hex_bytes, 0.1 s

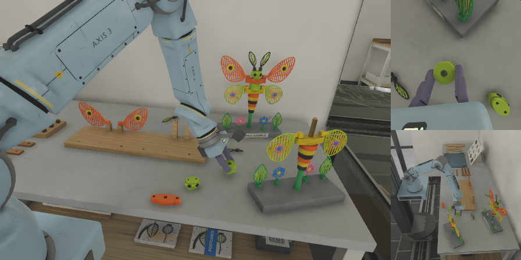R 106 420 602, 54 82 -19, -33 0 -94, 39. Base. Camera 464, 2 45 89, 100 -4 0

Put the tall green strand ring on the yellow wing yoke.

83B8007AB8008008007E8800800800
